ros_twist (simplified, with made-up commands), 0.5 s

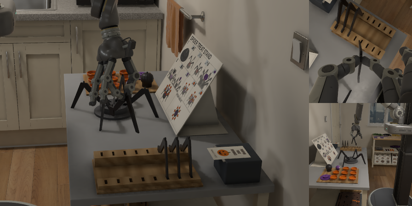R 498 -339 213, 17 -36 -92, -89 -45 1, 0, tips 0 -12 175, 30 98 175, 0 10 177, -30 99 175. Base. Camera 263 -1825 781, 20 91 -37, 98 -21 3

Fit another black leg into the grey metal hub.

twist: {linear: {x: -0.015, y: 0.224, z: 0.063}, angular: {x: -0.01, y: 0.02, z: 0.82}}
gripper: {position: 0.000}
thumb: {thumb_x: 0.000, thumb_y: 0.000, thumb_z: 0.000}
index: {index_x: 0.000, index_y: 0.000, index_z: 0.000}
middle: {middle_x: 0.000, middle_y: 0.000, middle_z: 0.000}
ring: {ring_x: 0.000, ring_y: -0.006, ring_z: 0.001}
cmd_vel: {linear: {x: 0.000, y: 0.000}, angular: {z: 0.000}}
